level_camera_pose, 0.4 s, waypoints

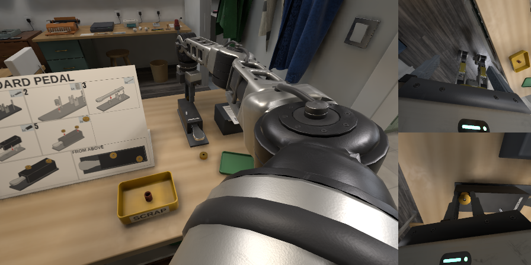R -39 376 675, 0 100 0, 52 0 -85, 26. L -367 134 -73, 0 100 0, 48 0 87, 110. Base. Head -61 40. Camera 449, 0 64 77, 100 0 0
R490594419500600500552500415026 L408534232500600500548500587110 B500500500 E500500

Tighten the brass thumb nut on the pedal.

R490594419500600500524500403016
